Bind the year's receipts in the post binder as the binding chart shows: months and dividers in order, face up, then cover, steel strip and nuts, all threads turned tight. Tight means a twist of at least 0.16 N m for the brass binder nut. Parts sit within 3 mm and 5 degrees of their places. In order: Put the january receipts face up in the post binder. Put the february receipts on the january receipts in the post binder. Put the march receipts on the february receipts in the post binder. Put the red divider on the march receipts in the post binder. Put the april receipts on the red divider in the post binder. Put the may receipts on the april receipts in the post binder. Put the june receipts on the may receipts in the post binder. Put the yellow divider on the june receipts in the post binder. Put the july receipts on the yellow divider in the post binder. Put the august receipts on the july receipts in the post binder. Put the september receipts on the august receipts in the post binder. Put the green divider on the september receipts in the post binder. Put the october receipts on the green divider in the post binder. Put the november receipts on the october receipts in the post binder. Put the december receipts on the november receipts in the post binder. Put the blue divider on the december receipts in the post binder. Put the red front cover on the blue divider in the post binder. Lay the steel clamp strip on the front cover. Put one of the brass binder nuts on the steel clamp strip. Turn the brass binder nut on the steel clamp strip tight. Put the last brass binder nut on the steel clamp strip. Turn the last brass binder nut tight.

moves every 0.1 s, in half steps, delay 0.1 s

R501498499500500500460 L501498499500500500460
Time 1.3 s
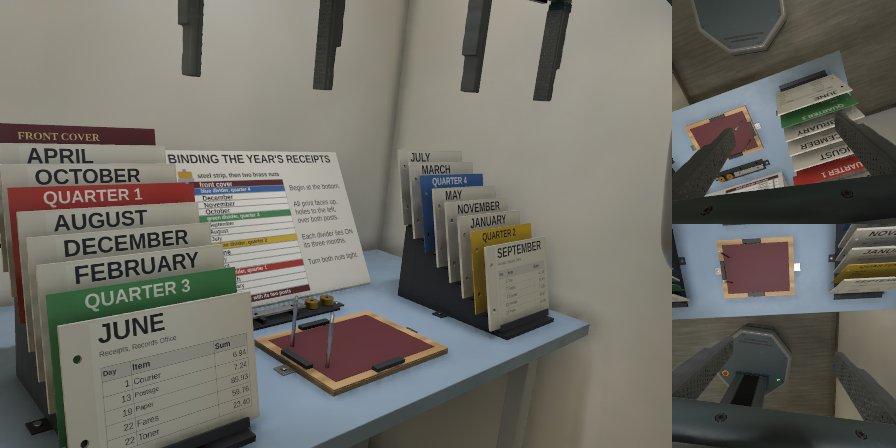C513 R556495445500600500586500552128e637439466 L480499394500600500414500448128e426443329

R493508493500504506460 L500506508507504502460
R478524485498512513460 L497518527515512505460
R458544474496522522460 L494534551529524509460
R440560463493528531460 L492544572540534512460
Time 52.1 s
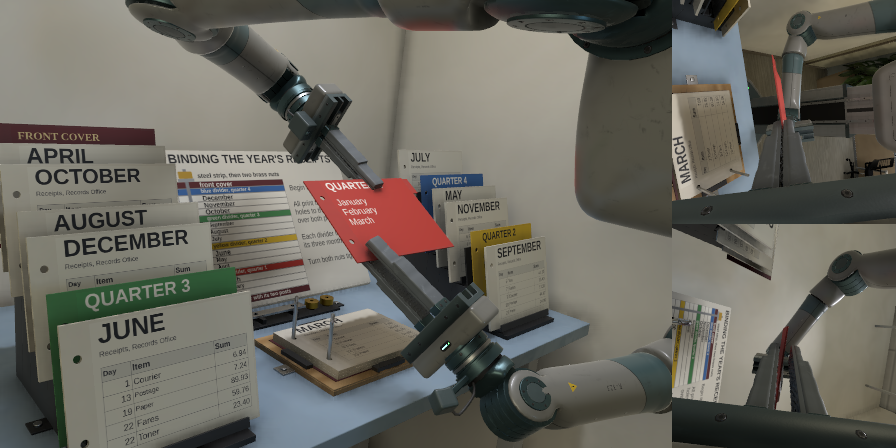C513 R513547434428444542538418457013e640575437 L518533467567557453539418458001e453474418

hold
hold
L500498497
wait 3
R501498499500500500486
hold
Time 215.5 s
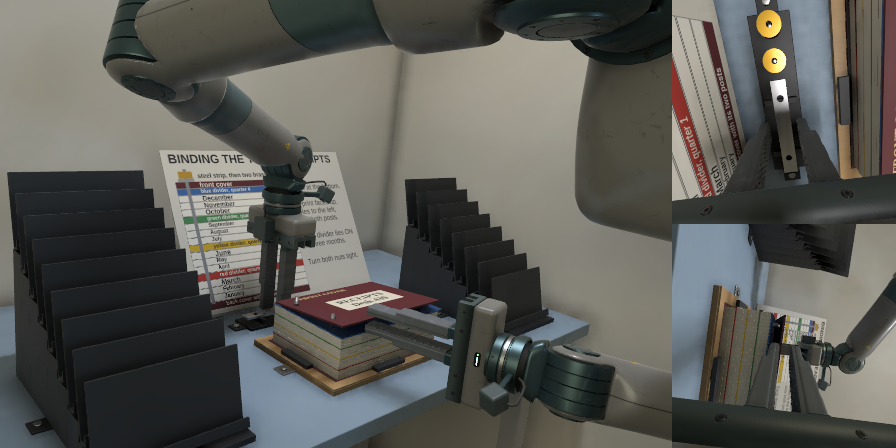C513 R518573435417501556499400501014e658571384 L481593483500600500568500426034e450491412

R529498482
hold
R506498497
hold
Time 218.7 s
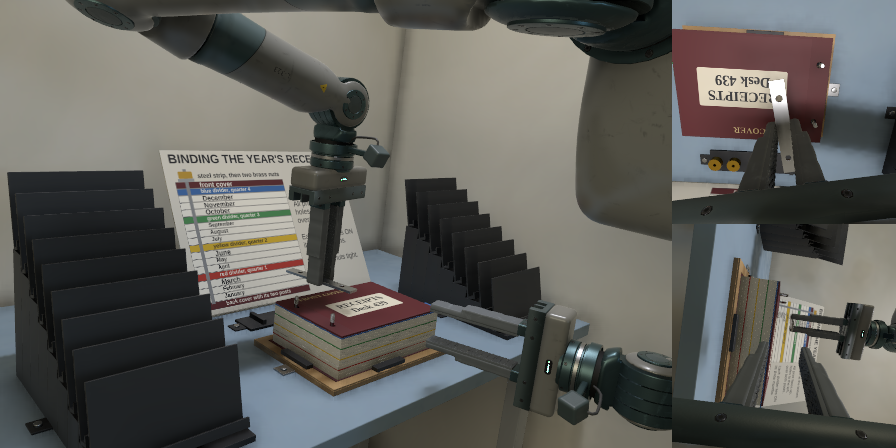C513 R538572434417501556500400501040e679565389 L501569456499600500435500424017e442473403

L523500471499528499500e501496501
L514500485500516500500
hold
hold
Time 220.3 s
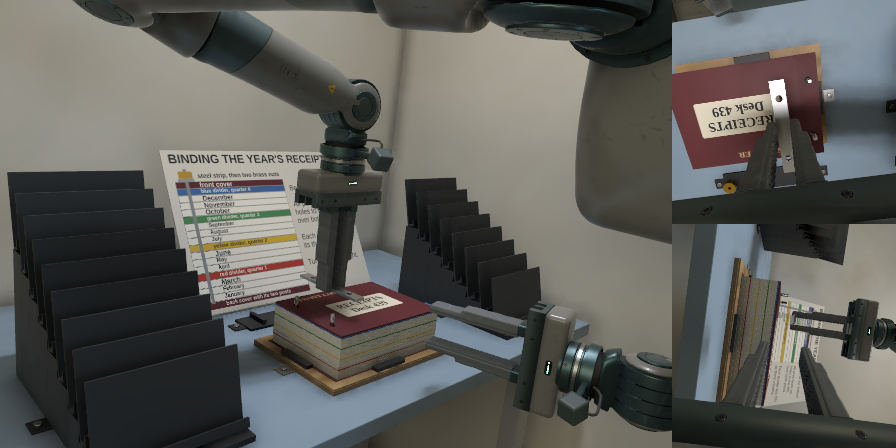C513 R538573434417501556500400501040e679566389 L503570453500600500426500433017e442472403

L477502456
L474504453
L478506461
L486508472
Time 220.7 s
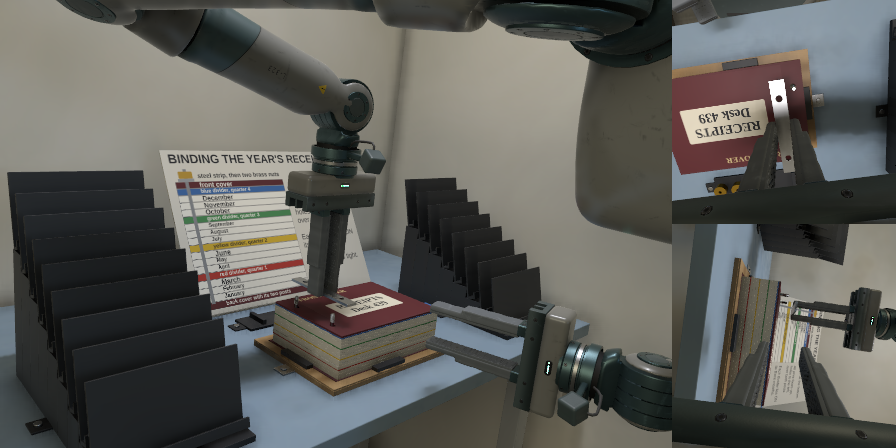C513 R538573434417501556500400501040e679566389 L500570447500600500426500433017e439473397

L494508484
L499510493
L500512497
L501518499
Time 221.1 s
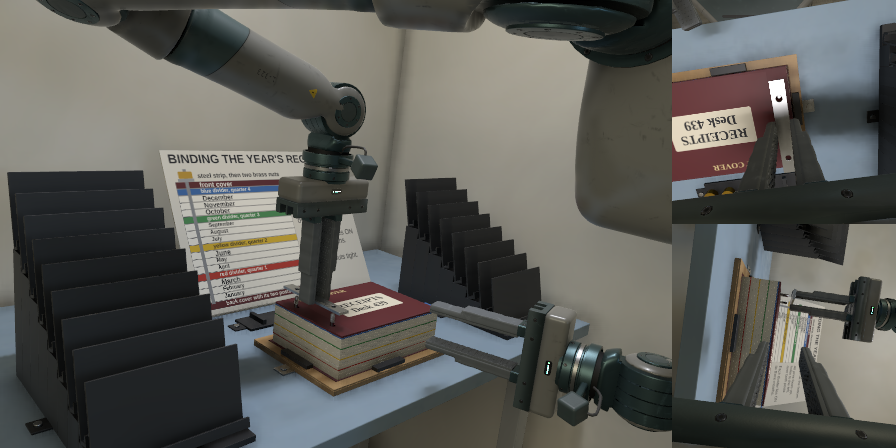C513 R538573434417501556500400501040e679566388 L498572444500600500426500433017e437474394

L501522499
L501524499
L501516499
hold
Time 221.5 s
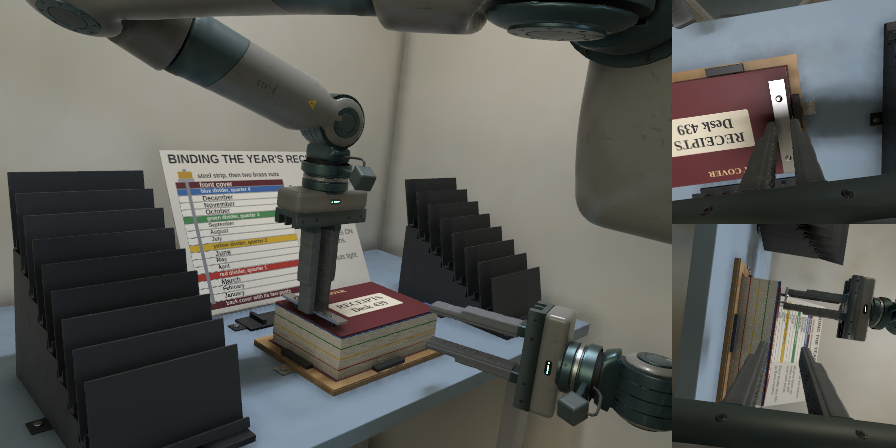C513 R538573434417501556500400501040e679566388 L498576444500600500426500433017e437477394

hold
hold
L503498500501500501521
hold
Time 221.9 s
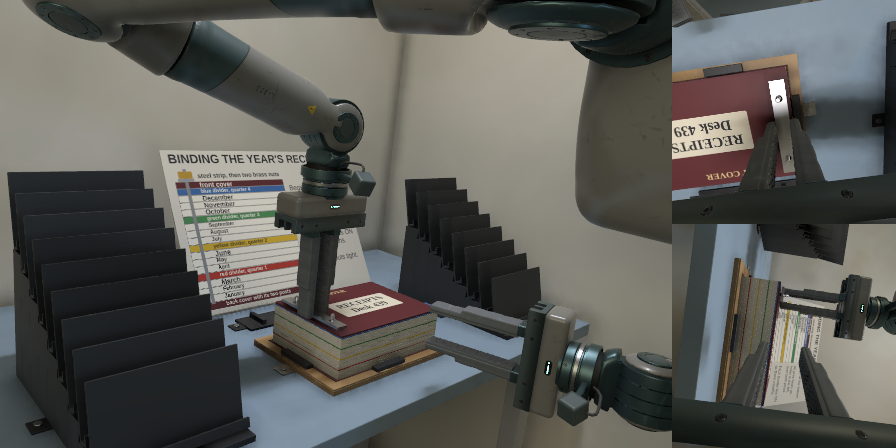C513 R538573434417501556500400501040e679566388 L498577444499600500426500433026e437477394

hold
hold
L501496499
L501482499
L501466501500496500500
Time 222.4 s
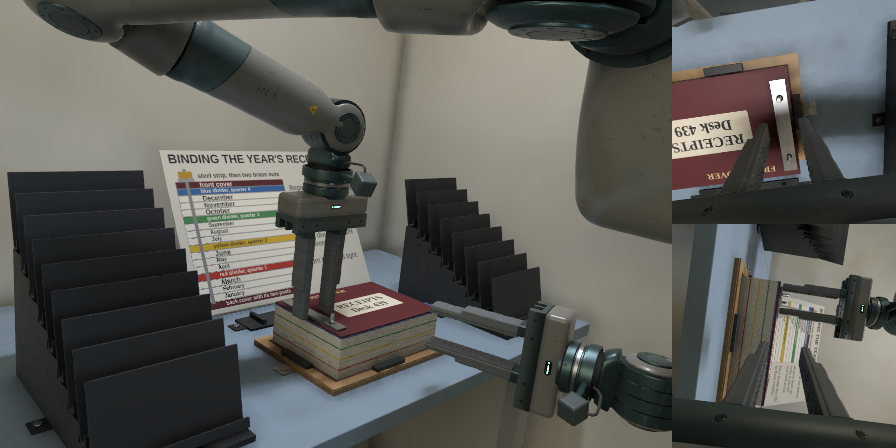C513 R538573434417501556500400501040e679566388 L498577444499600501426500433038e437477394

L501460516500486500500
L501464531500472500500e506474516
L500476545500462500500e511486525
L500488551500456500500e515496529
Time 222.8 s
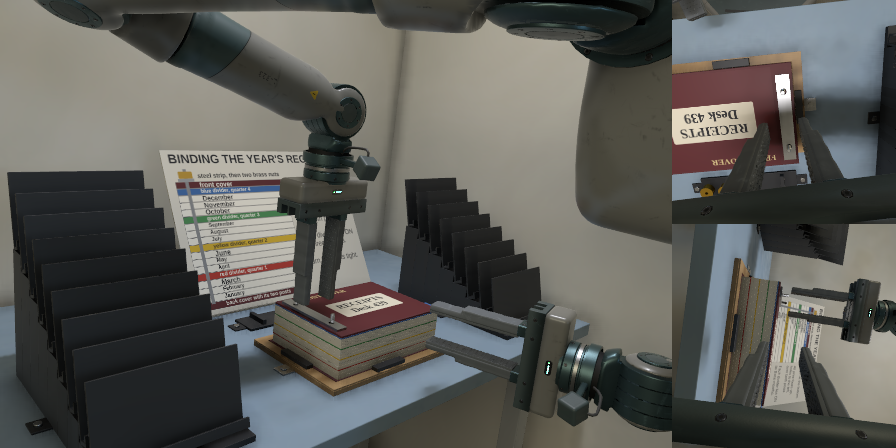C513 R538573434417501556500400501040e679566389 L498571446499600501431500428038e438474395

L500494554500456500500
L501498552501454499500
L499498552501454499500
L500498551500454500500
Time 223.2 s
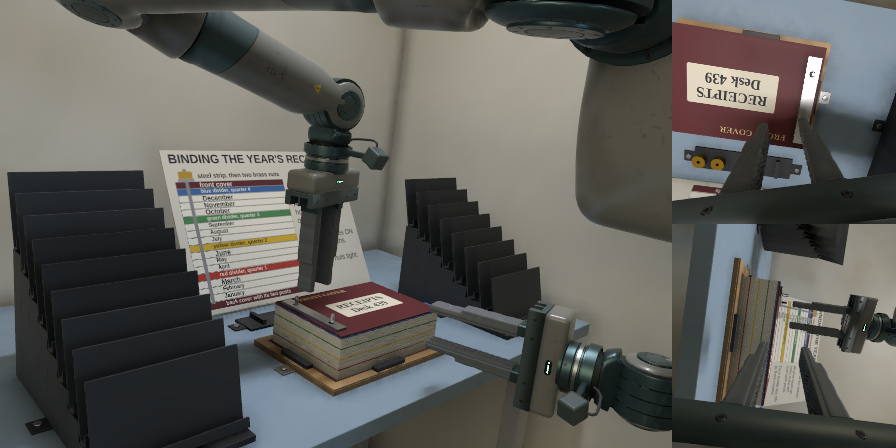C513 R538573434417501556500400501040e679565389 L497570455499600500452500412038e440474400

L499498552500454500500
L499498552501456501500
L500498554501456501500
L500498554501454501500
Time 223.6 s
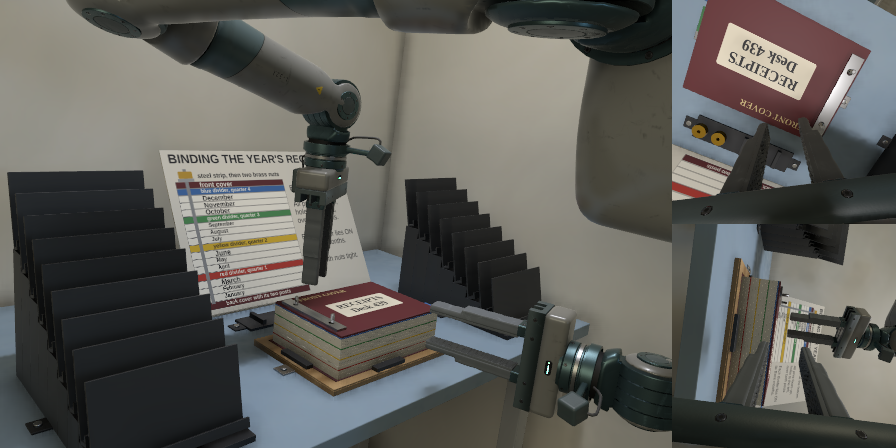C513 R539573434417501556500400501040e679565389 L497570464500600500478500402038e443475405

L501498552501454499500
L499498552501454499500
L500498551501454499500
L499498552501454501500e526500535
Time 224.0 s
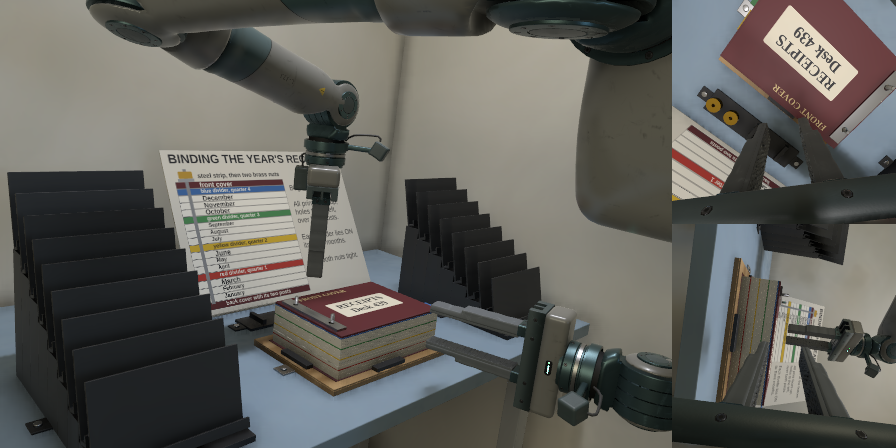C513 R539573434417501556500400501040e679565389 L497570473500600500505500400038e447477410

Re499498501 L499498552501456501500
L500500554501456501500
L501510552500454500500
L500526551500454500500
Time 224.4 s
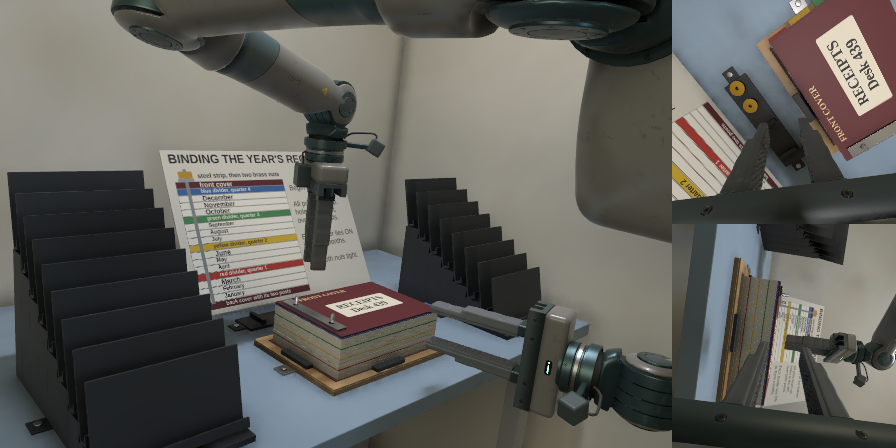C513 R539573434417501556500400501040e679565389 L496570484500600500535500406038e453478417

L499546552501454501500
L497564551503456500500
L499572544503462500500
L499566535503468500500
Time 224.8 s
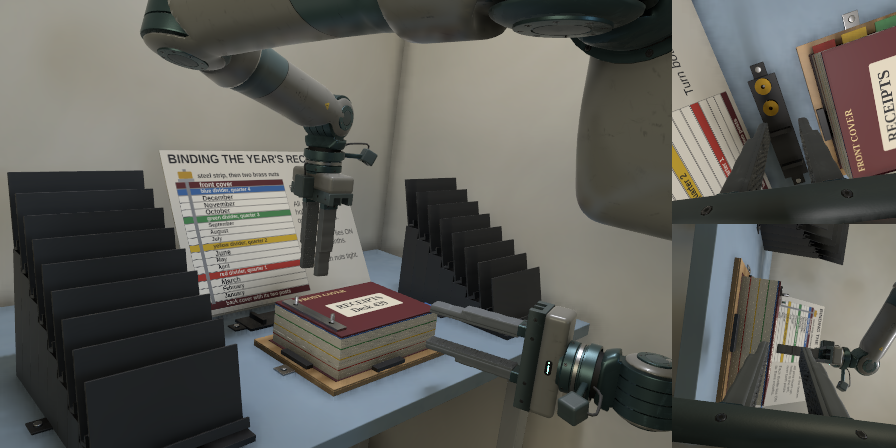C513 R539573434417501556500400501040e679565389 L496577492500600499556499417038e457483422

L499544523501480501500
hold
hold
hold
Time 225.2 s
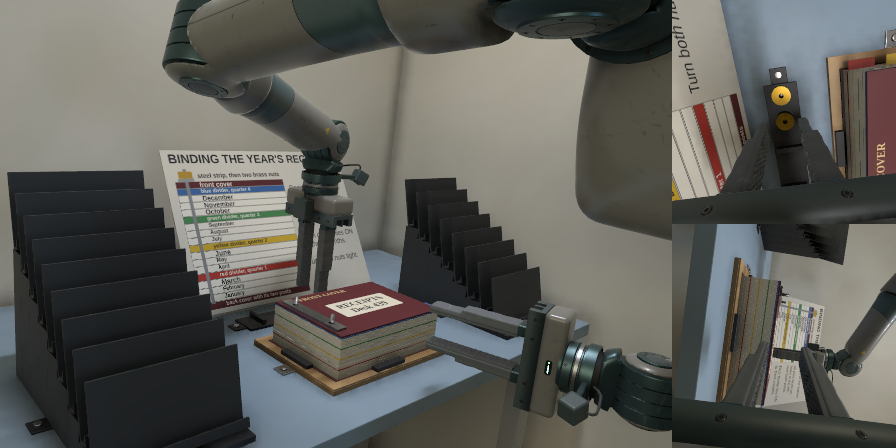C513 R539573434417501556500400501040e679565389 L496586497500600499568500426038e462489425

hold
L504512499
L506526497
L506534497
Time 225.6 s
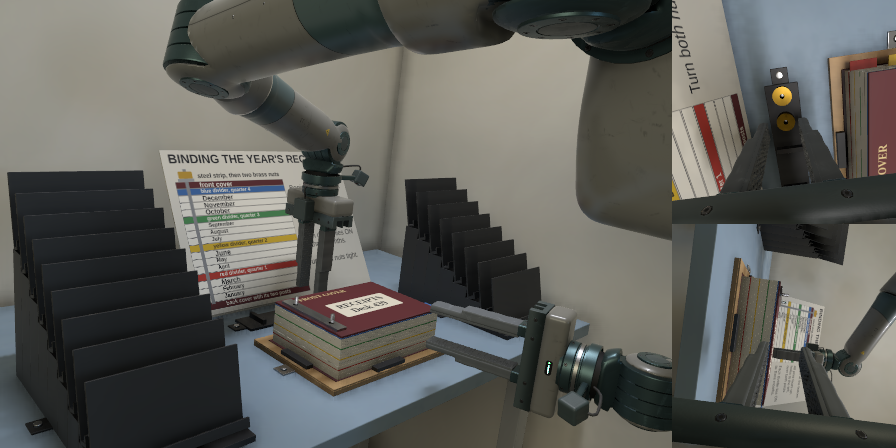C513 R539573434417501556500400501040e679565389 L496586497500600500568500426038e462489425

L503534497
L501528499
L501522499
L500512500
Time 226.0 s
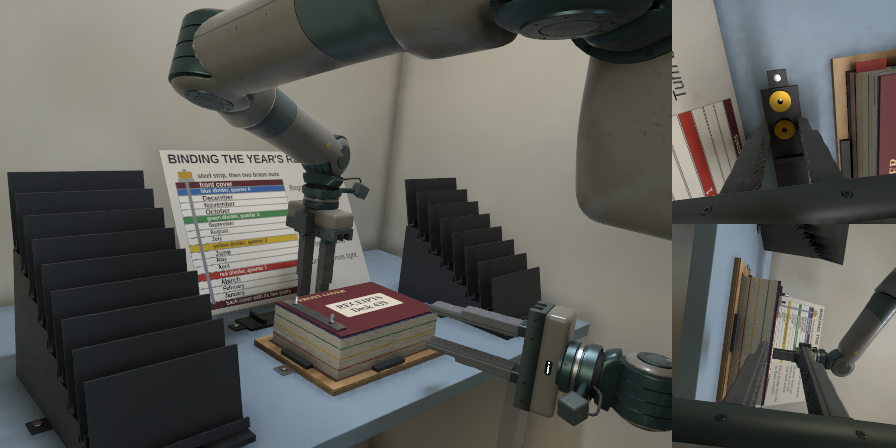C513 R539573434417501556500400501040e679565389 L497592497500600500567500426038e463493425

hold
L499500499
hold
L500498497
hold
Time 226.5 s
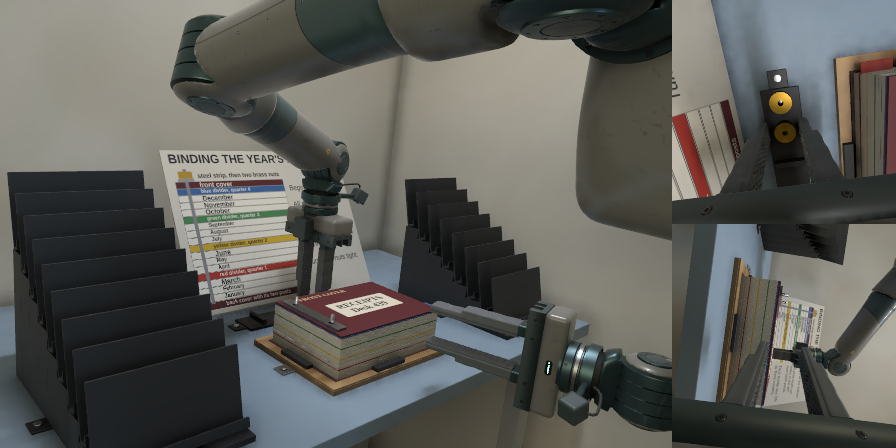C513 R539573434417501556500400501040e679565389 L496594497500600500568500426038e464494425

hold
hold
hold
L499498499
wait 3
L501498499500500500462
hold
hold
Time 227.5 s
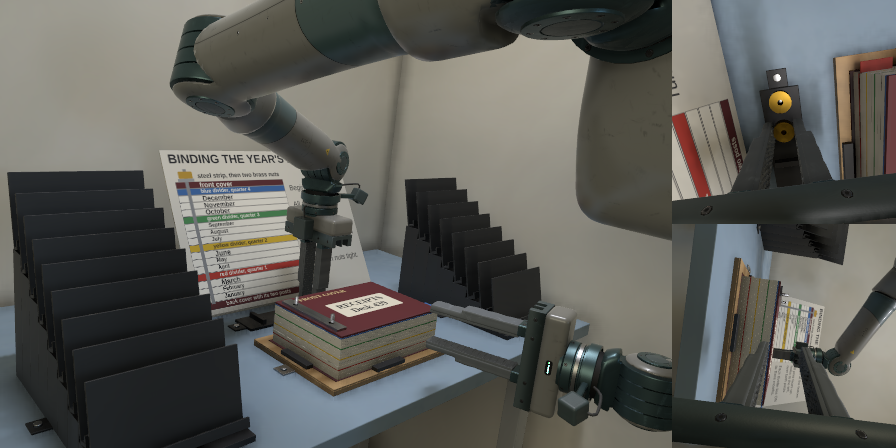C513 R539573434417501556500400501040e679565389 L496594497500600500568500426025e464494425

hold
L500496500
L500484500
L500468497503498500500
L501444483503490500500
L506426465500478500500
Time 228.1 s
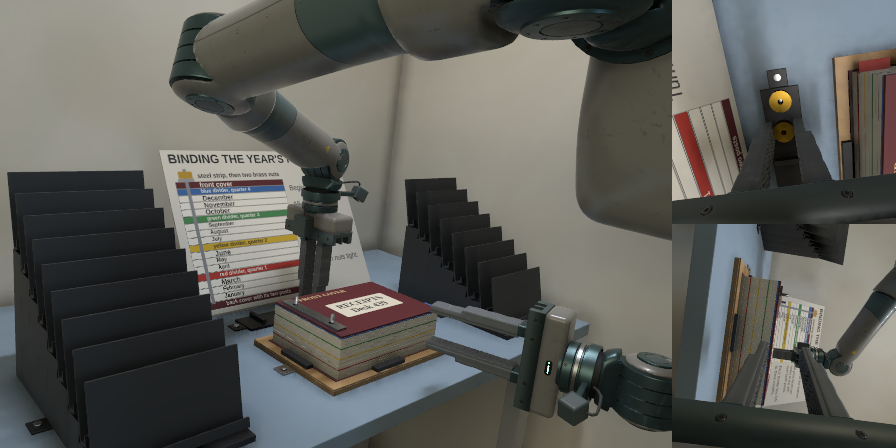C513 R539573434417501556500400501040e679565389 L496592497500600500568500426025e463493425

L509416447499468499500
L509412435499462499500
L511422426499458499500
L512432417499456499500
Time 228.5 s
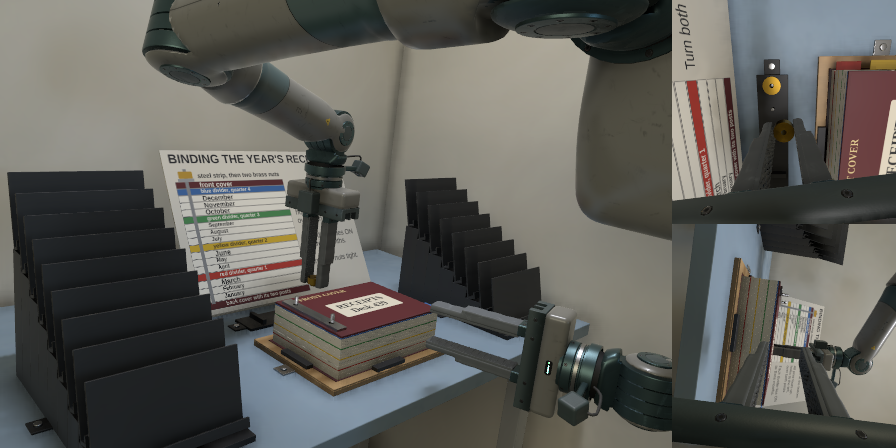C513 R539573434417501556500400501040e679565389 L497579490500600501579501438025e456485420

L514452407497456500500
L515468400497456500500
L516484395497456500500e459488445
L516492389499456499500e463492447
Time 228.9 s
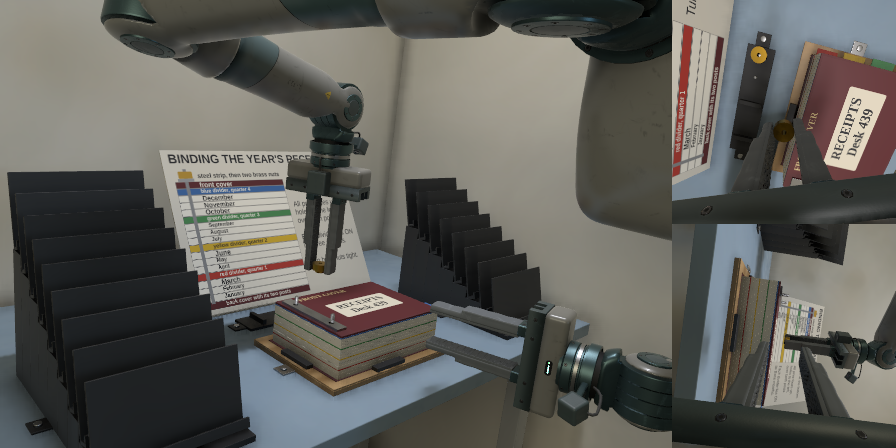C513 R539573434417501556500400501040e679565389 L499570475500600501592501460025e448479411

L516498386499456499500
L518500385499456499500
L516498386497456500500
L516500389497456500500
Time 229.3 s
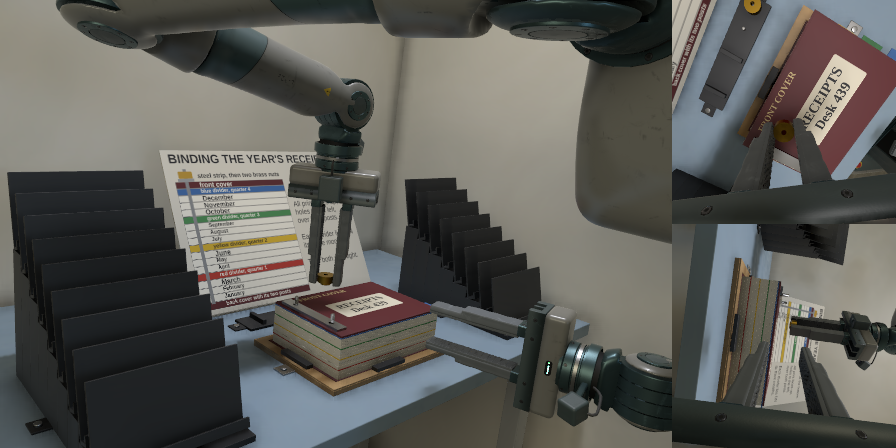C513 R539573434417501556500400501040e679566388 L502569456500600501599500486025e441478401

L515502403499462501500
L513506421500470500500
L508504452499482499500
L504502478
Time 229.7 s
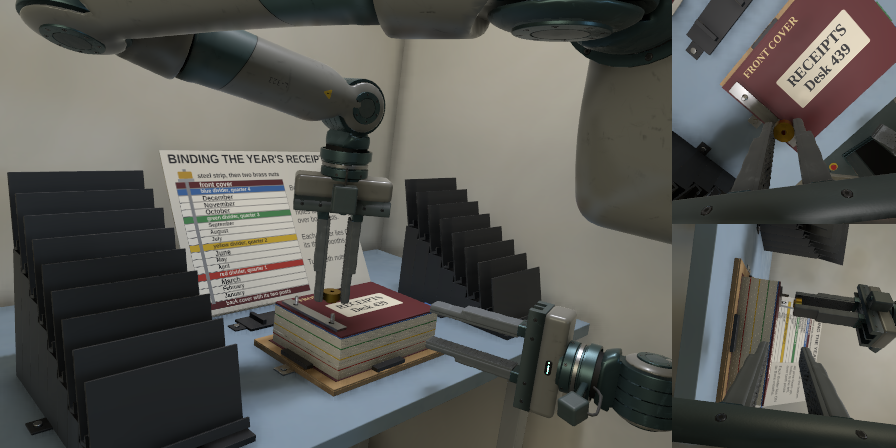C513 R538573434417501556500400501040e679566388 L504570438500600501599500510025e436482391

hold
hold
hold
hold
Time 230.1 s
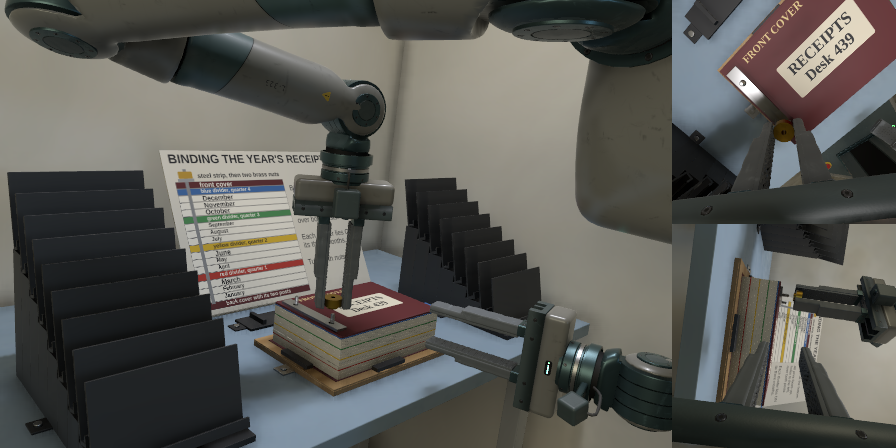C513 R538573434417501556500400501040e679566388 L504571437500600500599500512025e436482391

hold
hold
L504500499
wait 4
L503502497
L502506496
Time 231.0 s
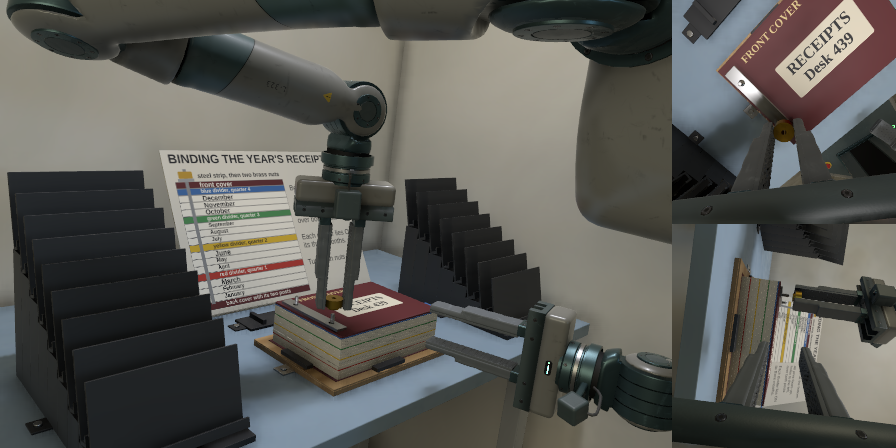C513 R538573434417501556500400501040e679566388 L505571437500600500599500512025e436482391

L502508496
L501510499
L501512499
L501512499e504502504
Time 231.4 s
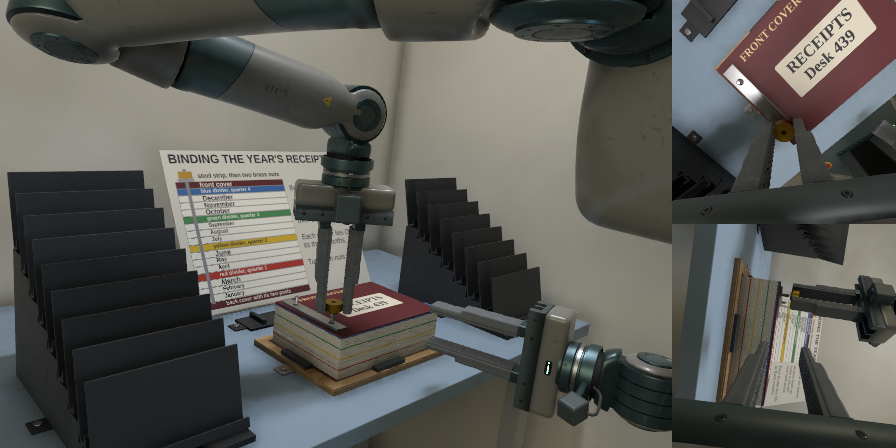C513 R538573434417501556500400501040e679566388 L505573436500600500599500512025e436484391

L501512499
L501512499
hold
L501498499
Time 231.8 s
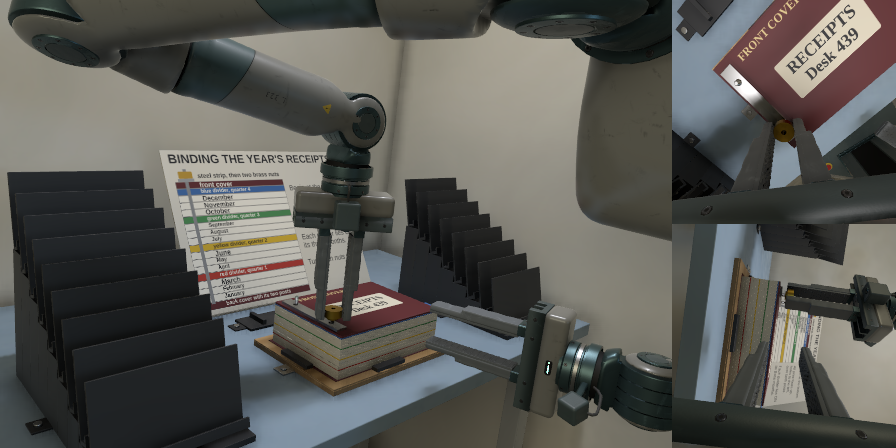C513 R538573434417501556500400501040e679565389 L505575436500600500599500512025e437484391

hold
hold
hold
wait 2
L501498501500546500500
